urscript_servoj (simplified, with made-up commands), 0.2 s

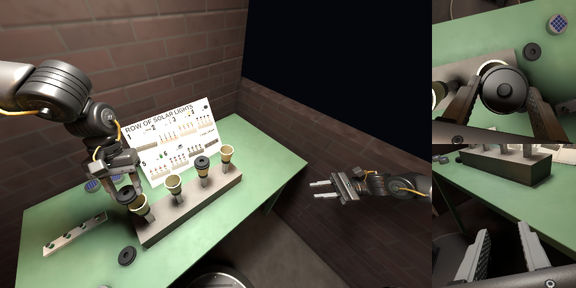R joints 67 73 -110 83 -13 65 -148, 425 -399 98, 7 95 -32, 100 -4 8, 35. L joints 119 42 -112 132 -69 33 9, 346 242 264, -32 -9 -94, -17 99 -4, 55. Torso joints 704. Base. Camera 131 -2 664, 70 -1 -71, -2 -100 0
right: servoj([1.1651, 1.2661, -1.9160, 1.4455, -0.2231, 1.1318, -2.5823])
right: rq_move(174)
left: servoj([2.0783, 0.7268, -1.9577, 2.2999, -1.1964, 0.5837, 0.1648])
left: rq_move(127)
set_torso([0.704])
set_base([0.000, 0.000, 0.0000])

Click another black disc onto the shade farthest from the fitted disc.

right: servoj([1.1698, 1.2690, -1.9166, 1.4539, -0.2269, 1.1253, -2.5818])
left: servoj([2.0454, 0.6514, -1.9538, 2.3098, -1.1907, 0.5551, 0.1900])
left: rq_move(150)
